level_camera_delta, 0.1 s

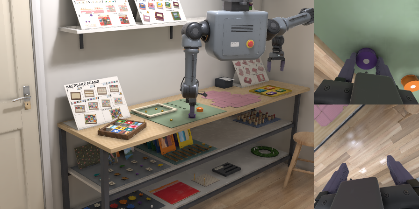R 855 605 2969, 0 100 0, 96 0 28, 94. L 249 875 2756, 0 100 0, 5 0 100, 49. Base. Camera 908, 0 28 96, 100 -1 0

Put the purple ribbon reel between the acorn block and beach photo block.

L500492500500500500490
